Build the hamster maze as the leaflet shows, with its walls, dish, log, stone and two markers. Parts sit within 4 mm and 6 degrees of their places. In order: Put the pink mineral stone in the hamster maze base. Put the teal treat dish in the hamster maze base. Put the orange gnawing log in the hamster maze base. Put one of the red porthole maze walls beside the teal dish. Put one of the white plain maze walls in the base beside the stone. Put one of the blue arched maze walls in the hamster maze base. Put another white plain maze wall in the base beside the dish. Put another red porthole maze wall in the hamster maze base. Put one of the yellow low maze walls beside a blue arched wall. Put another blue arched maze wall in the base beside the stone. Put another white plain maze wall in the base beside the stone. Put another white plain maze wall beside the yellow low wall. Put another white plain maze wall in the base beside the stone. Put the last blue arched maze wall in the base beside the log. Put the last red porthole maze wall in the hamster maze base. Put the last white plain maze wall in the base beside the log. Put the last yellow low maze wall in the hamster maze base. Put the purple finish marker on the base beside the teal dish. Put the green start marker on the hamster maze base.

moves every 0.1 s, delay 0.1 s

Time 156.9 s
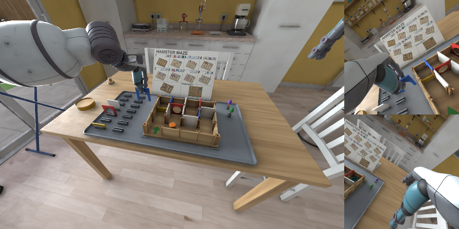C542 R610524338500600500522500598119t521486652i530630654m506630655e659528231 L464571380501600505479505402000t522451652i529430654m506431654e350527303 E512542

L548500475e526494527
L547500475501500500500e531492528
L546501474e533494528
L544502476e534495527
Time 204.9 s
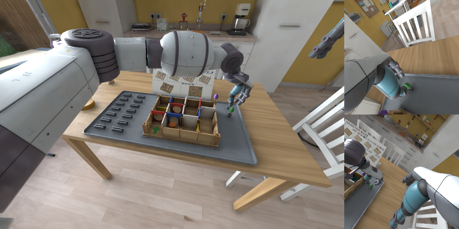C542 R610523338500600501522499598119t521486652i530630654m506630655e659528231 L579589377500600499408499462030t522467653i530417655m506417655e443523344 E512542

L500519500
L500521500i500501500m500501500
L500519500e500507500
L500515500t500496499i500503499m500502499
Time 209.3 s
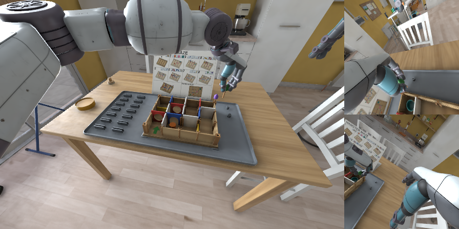C542 R610524338500600501522499598119t521486652i530630654m506630655e659528231 L556564371500600500408500462012t521459653i530426655m506426654e421510341 E512542

L447502485e449502486
L447500485e449501483
L447500485e450504481
L447501485e451506479
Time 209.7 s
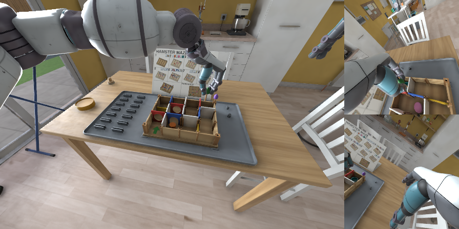C542 R610524338500600501522499598119t521486652i530630654m506630655e659528231 L533564365500600500408500462012t521459653i530426655m506426654e398511335 E512542

L447502485e450508476
L447501485e451507473
L447501485e453508471
L447500485e454508468
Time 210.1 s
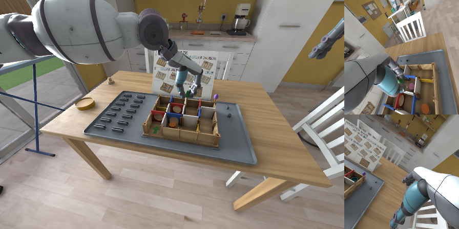C542 R610523338500600501522499598119t521486652i530630654m506630655e659528231 L510564359500600500408500462012t521459653i530426655m506426654e377513325 E512542

L447500485e456509466
L446501485e457511463
L447501485e458510460
L449507485e462512460
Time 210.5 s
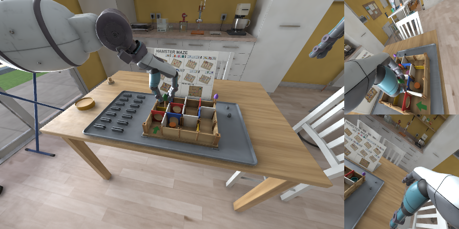C542 R610523338500600501522499598119t521486652i530630654m506630655e659528231 L487564352500600500408500462012t521459653i530426655m506426654e357517310 E512542

L452513487e467513461
L462523489498500501500
L473529493
L485529497
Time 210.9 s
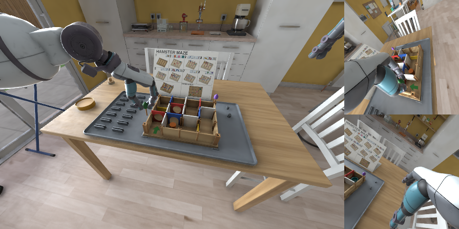C541 R610523338500600501522499598119t521486652i530630654m506630655e659528231 L469571347500600499408500462012t521459653i530426655m506426654e342523293 E512542

L494522499
L499512499
Lt500489497i500508497
hold
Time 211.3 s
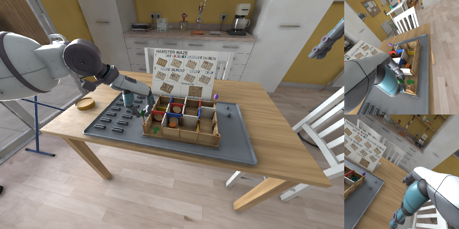C542 R610524338500600501522499598119t521486652i530630654m506630655e659528231 L466579346500600498408499462012t521459653i530426655m506426654e339527290 E512542

L500500500
L500501500
L500503500
L500506500
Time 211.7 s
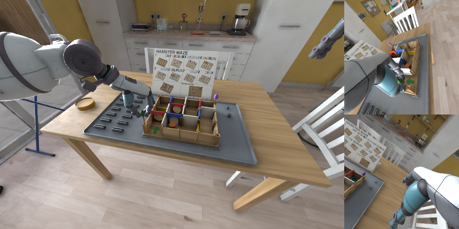C542 R610524338500600501522499598119t521486652i530630654m506630655e659528231 L466579346500600498408499462012t521459653i530427654m506426654e339527290 E512542

L500507500
L500506500
L500505500
L500504500
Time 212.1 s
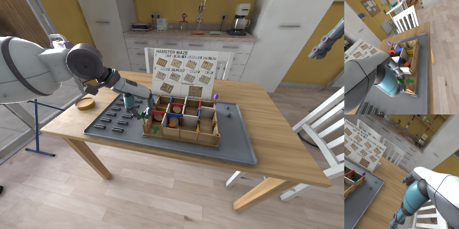C542 R610524338500600501522499598119t521486652i530630654m506630655e659528231 L466582346499600498408499462012t521459653i530427654m506426654e339528290 E512542

hold
L500501500
hold
hold
L500504500
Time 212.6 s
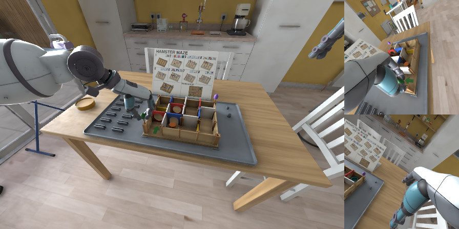C542 R610524338500600501522499598119t521486652i530630654m506630655e659528231 L466582347500600498408499462012t521459653i530427654m506426654e339528290 E512542

L500508500t500492498i499506498m500503499
L500509500t500497499i500502499m500501499
L500507499t500501500i500499500m500499500
L500504499
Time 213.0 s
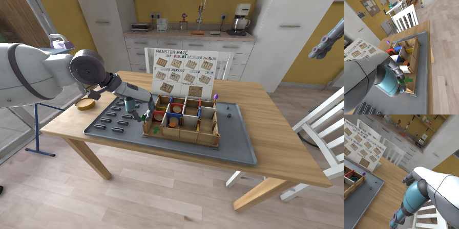C542 R610524338500600501522499598119t521486652i530630654m506630655e659528231 L466585347499600498408499462013t521460653i530426654m505426654e339529290 E512542

Lt500501500i500499500m500499500
Li500499500m500499500
Lt500503500i500497500m500497500
Lt500507500i500492500m500492500
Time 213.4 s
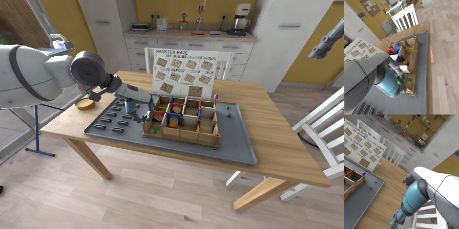C542 R610524338500600501522499598119t521486652i530630654m506630655e659528231 L466586346500600498408499462016t521461653i530425655m505424654e339530290 E512542

Lt501507500i500492500m500492500
Lt501504500m500495500
Li500498500
L500495500
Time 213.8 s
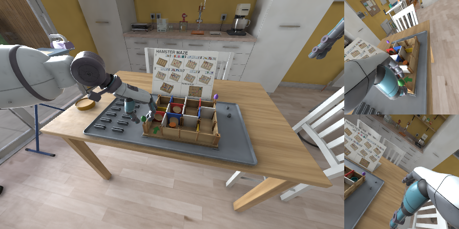C542 R610524338500600501522499598119t521486652i530630654m506630655e659528231 L466586346500600498408499462031t521468653i530417655m505417654e339530290 E512542

L500487500e499493499
L500475500500497500500t500503500i500497500m500496500
L499464500500494500500t500507500i500493500m500493500
L493460501500491500500t500510500i500490500m500490500
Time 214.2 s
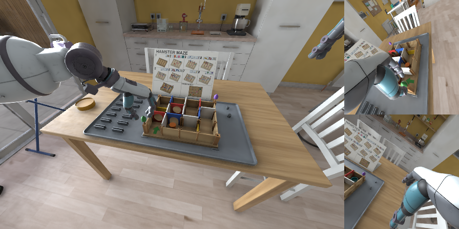C542 R610524338500600501522500598119t521486652i530630654m506630655e659528231 L466579346500600498409499459033t521469653i530415655m505415654e339527289 E512542

L486460502500488500500t500512500i500489500m500489500
L477468503500487500500t500512500i500489500m500489500
L469478504500488501500t500512500i500489500m500489500
L464489504500488501500t500512500i500489500m500489500
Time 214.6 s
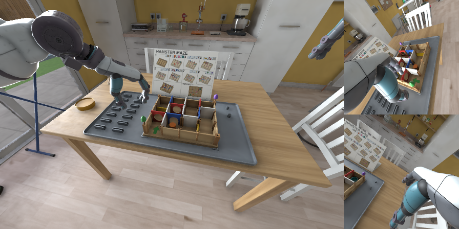C542 R610524338500600501522499598119t521486652i530630654m506630655e659528231 L459563348500600499417499444060t521482653i530402655m505401655e336525285 E512542

L461496505500488501500i500492500
L466500504500490500500
L475501503500493500500
L486500502500496501500
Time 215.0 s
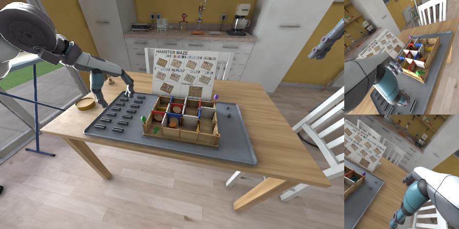C541 R610524338500600501522499598119t521486652i530630654m506630655e659528231 L444562349501600499427499431079t521492653i530392655m505393655e330528273 E512542

hold
hold
hold
hold
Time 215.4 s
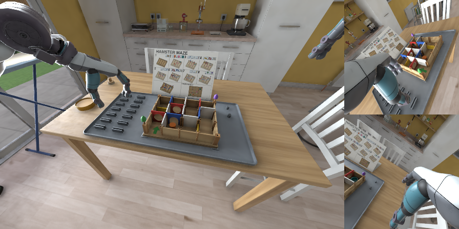C542 R610524338500600501522499598119t521486652i530630654m506630655e659528231 L442562350500600498429499430080t521492653i530392655m505392655e329529270 E512542

hold
hold
hold
hold
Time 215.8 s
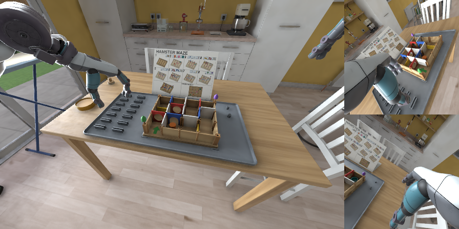C542 R610524338500600501522499598119t521486652i530630654m506630655e659528231 L442562350500600499429499430080t521492653i530392655m505392655e329529271 E512542

hold
hold
hold
hold
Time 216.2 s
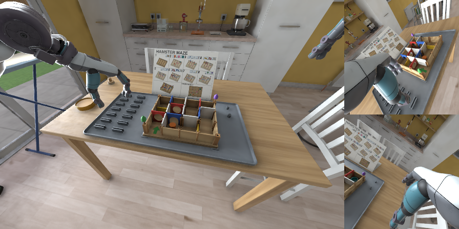C542 R610524338500600501522499598119t521486652i530630654m506630655e659528231 L442562350499600498429499430080t521492653i530392655m505392655e329529271 E512542

done
